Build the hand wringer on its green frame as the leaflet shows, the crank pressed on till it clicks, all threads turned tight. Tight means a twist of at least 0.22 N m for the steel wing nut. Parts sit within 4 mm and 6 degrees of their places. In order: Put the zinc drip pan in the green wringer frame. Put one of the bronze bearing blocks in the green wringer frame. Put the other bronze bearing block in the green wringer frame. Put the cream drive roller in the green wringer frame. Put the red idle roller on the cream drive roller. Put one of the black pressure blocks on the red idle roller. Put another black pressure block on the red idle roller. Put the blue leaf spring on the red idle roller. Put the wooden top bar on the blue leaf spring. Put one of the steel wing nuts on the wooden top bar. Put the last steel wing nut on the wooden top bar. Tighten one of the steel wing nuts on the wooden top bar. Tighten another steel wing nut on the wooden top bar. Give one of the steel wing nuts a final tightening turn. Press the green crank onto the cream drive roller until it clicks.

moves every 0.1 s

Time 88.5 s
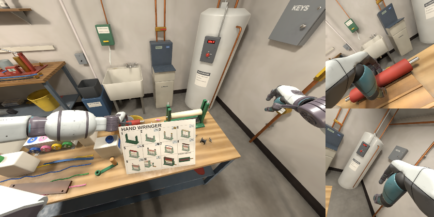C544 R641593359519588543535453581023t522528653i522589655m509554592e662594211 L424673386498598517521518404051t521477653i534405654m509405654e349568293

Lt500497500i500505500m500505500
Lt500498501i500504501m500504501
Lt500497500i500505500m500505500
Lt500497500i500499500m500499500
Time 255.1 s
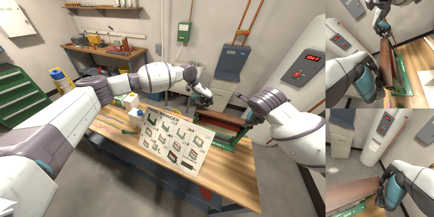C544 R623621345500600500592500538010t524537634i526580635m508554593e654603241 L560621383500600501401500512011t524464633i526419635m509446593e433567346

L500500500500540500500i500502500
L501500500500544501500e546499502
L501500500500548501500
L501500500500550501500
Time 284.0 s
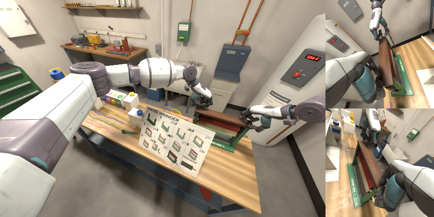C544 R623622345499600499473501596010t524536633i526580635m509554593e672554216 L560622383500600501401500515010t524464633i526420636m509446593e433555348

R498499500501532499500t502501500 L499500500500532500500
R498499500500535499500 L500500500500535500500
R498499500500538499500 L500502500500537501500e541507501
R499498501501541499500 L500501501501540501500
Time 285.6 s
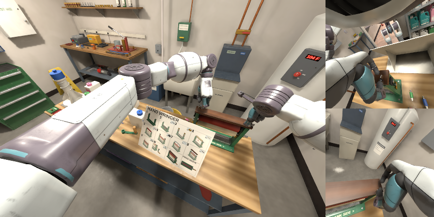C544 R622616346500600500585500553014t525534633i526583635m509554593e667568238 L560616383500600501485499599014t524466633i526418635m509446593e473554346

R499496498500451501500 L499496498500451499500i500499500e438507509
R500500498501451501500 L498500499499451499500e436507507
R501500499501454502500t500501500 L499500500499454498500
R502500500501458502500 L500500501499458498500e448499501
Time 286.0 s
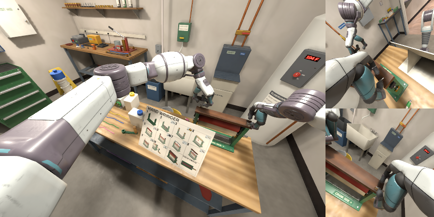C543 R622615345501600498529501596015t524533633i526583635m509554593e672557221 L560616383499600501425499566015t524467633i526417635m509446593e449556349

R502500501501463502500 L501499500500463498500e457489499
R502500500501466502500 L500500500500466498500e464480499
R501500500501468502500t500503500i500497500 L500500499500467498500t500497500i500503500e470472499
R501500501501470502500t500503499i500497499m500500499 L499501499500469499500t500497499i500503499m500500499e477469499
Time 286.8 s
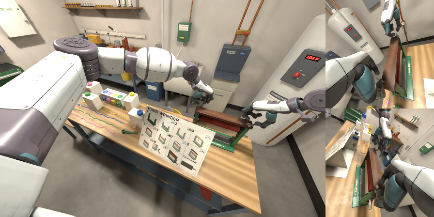C544 R623615346500600501438499579010t524536633i526579634m508554592e672555219 L560615384500600500403500475011t524464632i526420634m509445592e430533348

R500502500499474500500t500503499i500497499m501500499 L500501499500474500500t500497499i500503499m500501499e500487499
R501500500499474500500t500499501i500502501m500500502 L500500499500474500500t500502501i500498501m500500502e497509501
R500500501500471500500 L500501500501471500500e497527502
R500500501500465500500 L500500501501465500500t500501501e502540503
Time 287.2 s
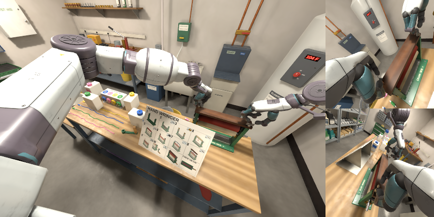C543 R623615346500600501412499547009t524537633i526579635m509554592e671560228 L560616383500600500421500439010t524463632i526421635m509446593e430535348

R500500501499460500500e491515541 L501499501501460500500e511544502
R501501501499455500500 L501501500501455500500
R501500502499451499500 L501499500501450500500
R501501501499447499500 L501500499500447501500e549506503
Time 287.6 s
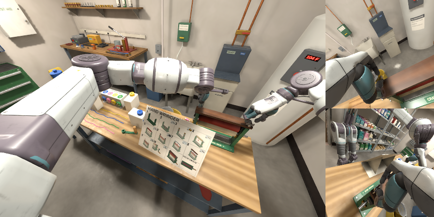C544 R623615346499600502401499483010t524536633i526580635m508554593e666567246 L560615384502600500476500403010t524464633i526420635m509446593e439548349

R500501501499445498500e480508553 L501502499500446502500
R500508501499459498500e486500537 L501508499501459502500
R500520501498482498500e492501517 L500520499500481502500
R500521499498509498500e501504495 L499522499500509502500
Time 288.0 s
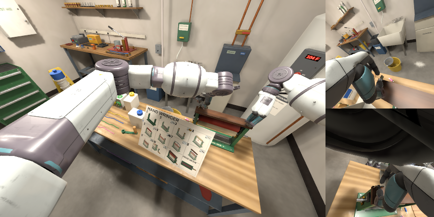C544 R623620346499600500426499433010t524536633i526580635m508554593e660569260 L560620383502600500532499405010t524464633i526420635m509446593e455553349

R499509499499534499500e511500474 L500510499501534501500
R500500498500548499500e517493458 L499501499501548501500
R499498497500552500500 L498498498500552500500
R500499498500550500500 L499499498500550499500e456494497
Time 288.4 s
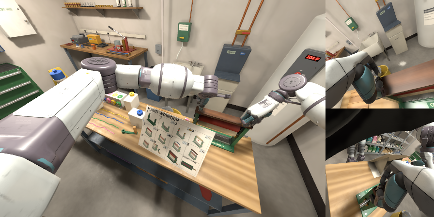C544 R623622346501600499401501487010t524536633i526580635m508554593e666568246 L560622384499600501472501404011t524464633i526419636m509446593e440550349

R501500499501546501500 L500501499499546499500
R500500499501542501500 L500500500499542499500i500502500
R500500498501537501500 L500499499499537499500e482495498
R499499498501532501500 L500499499499532499500
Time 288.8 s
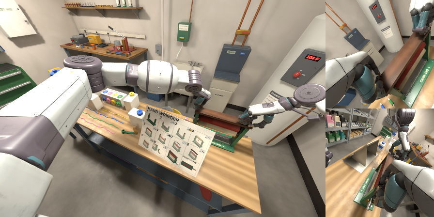C544 R623622346500600499412501547010t524536633i526580635m508554593e670562229 L560622383499600501421500439011t524464633i526419636m509446593e429548348

R499499499501530500500 L500499500500530499500
R499499499501530500500 L500499500500530499500
R498499499501530500500 L500499500499530499500i500501499
R498499499501530500500 L500499499499530499500e507512500
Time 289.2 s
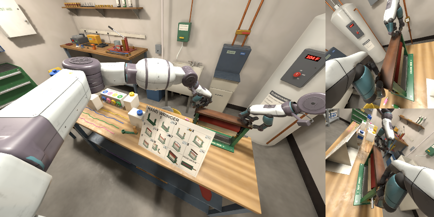C544 R623622345500600499441501581011t523536633i526580635m508554593e672557220 L560622383500600501402500479011t524464633i526419636m509446593e428551347

R499499499501530500500t502501500 L500500499500530500500e512511500
R499499499501531500500 L500499500500530500500
R498499499501532500500 L500500499499531500500i500502499e521518501
R498499499501532499500 L499501500500532500500
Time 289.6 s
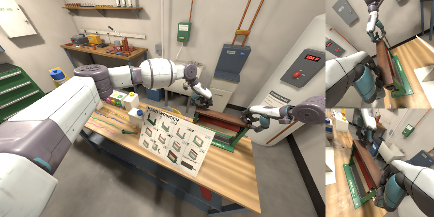C543 R623622345499600499482501598010t524536633i526580635m508554593e672554216 L560622383501600500403501524010t524464633i526420635m509446593e435557348

R498499500501534499500e500501506 L500500500500534500500
R498499500501537499500 L500500500500536501500
R498498501500540499500 L500500501501539501500e547500499
R499499501500545499500 L500500501501544501500
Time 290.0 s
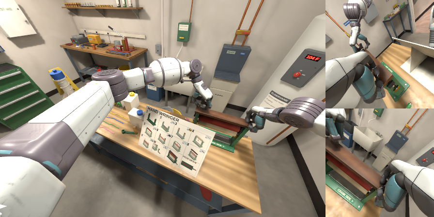C543 R623622345499600499536501593010t524536633i526580635m508554593e672557221 L560622383502600500429501571010t524464633i526420635m509446593e451561348

R499499502500550499500 L500500501501549501500e564491495
R499500502500552499500e488528553 L500503500501551502500
R499498502499547498500 L500500501501547502500
R499498502499529498500 L499499502501528502500
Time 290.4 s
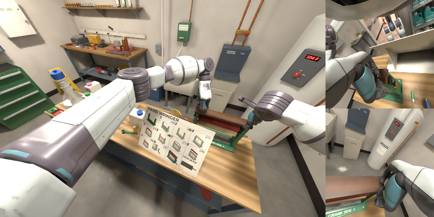C543 R622622345498600500588502547010t524536634i526580635m508554593e667567239 L560622383503600499494501600010t525464633i526420635m509446593e476558345

R498498501 L499500502
Rt501501499
Li500502500
Rt499500500
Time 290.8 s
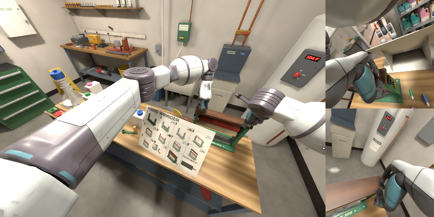C543 R622622345499600500592501538010t525537633i526580635m508554593e667569243 L561622383501600500502500600010t525464633i526420635m509446593e480557345

Rt499499500i499501500 Lt500501500i500501500
R500492501500495499500t499496500i499503500 L500492501500496501500t499503500i499498499
R499480500500487499500 L499480500500487500500i499497499
R499478499500473500500 L499478500500473500500t500502500e466492507
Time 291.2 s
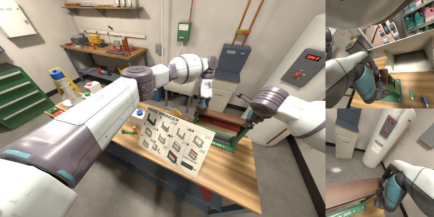C544 R622618345500600500588500547014t524534633i526582635m508554593e667567240 L560618383500600500493500600013t524466633i526418635m509446593e476556345

R499490498500457501500 L498490500500457500500e447500509
R500498498501450501500 L499498499500450499500i500499500e436506508
R501501499501452501500 L499500499499451498500
R501500500501455502500 L500499501499455498500e442501502
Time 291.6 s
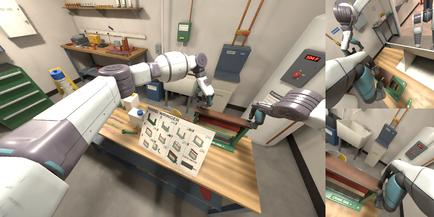C543 R622615346501600499540500592015t524533633i526583635m508554593e672557223 L561615384499600501433498574015t524466633i526417635m509446593e453557349

R502501500501460502500 L499502501499460498500
R502501500501464502500 L500501500500464498500e458487499
R502500500500466502500i500499500 L500499499500466498500t500499500e465478499
R501500500500468502500t500501500i500500501 L500499499500467498500t500497500i500503500e472470499
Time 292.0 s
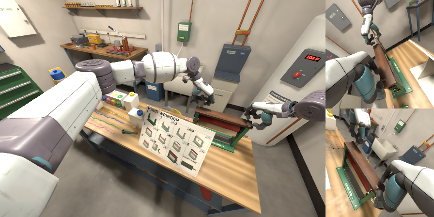C544 R623615345501600499485501599015t524533633i526583635m508554593e673552216 L560615384499600501404499527015t524466633i526416635m509446593e436550349

R501501500501469502500t500503499i500497499m500500499 L499502499500469499500t500497499m500500499
R501500502501470502500t500500501i500499500m500500501 L499500501500470499500t500501500i500500501e486466498
R501500502500470501500t500501501m500500501 L500501501500470499500t500500501i500501501
R500500501500471501500t501504499i501496499m500500498 L500501500501471499500t500497499i501504499m500500499
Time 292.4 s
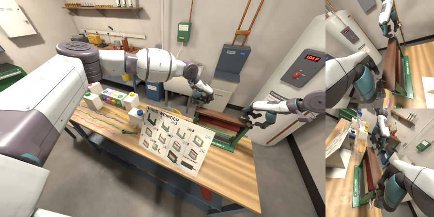C543 R623615346500600500442500582013t524534633i526581635m508554593e673554219 L560616384500600500402500481013t524465633i526418635m509446592e430536348

R500500500500473501500t500501500i500499500m500500499 L500501499501473499500t500499500i500502500m500500501e499480498
R500500500499473500500t500502499i500498499 L500500499500473500500t500498499i500502499m500500501e498500500
R500501501499472500500t500500501i500501501m500500501 L500501499500472500500t500501501i500499501e498520502
R500501502499467500500i500501501m500500501 L500501500501467500500e500537502
